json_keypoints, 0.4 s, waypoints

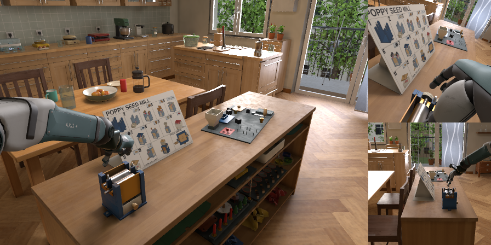R 549 -635 997, 44 4 -90, 8 -100 -1, 52, tips 16 1 125, 15 93 125, 6 44 67. Base. Camera -146 -271 1474, 65 -64 -42, -70 -72 1
{"arm": {"points": [496.4, -640.1, 1104.4, 546.0, -599.2, 996.9, 552.0, -671.1, 996.5], "thumb": [16.3, 1.3, 124.6], "index": [14.7, 92.9, 125.2], "middle": [6.1, 44.0, 67.3]}, "base": [0.0, 0.0, 0.000]}

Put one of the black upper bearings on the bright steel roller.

{"arm": {"points": [496.7, -640.3, 1113.0, 546.2, -599.1, 1005.5, 552.2, -671.2, 1005.0], "thumb": [15.4, 0.5, 124.4], "index": [14.8, 93.1, 125.3], "middle": [6.1, 43.2, 73.8]}, "base": [0.1, 0.0, 0.000]}
